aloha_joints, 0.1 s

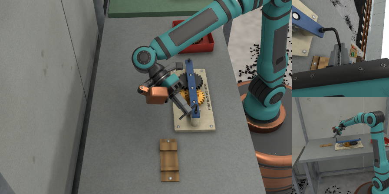R joints -33 7 102 56 97 -27, 456 472 130, -70 54 -48, -39 28 88, 5. Camera 469 1198 971, 11 -67 -73, -99 -13 -4
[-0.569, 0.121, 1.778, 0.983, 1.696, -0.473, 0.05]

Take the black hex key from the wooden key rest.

[-0.577, 0.139, 1.761, 0.964, 1.731, -0.496, 0.00]
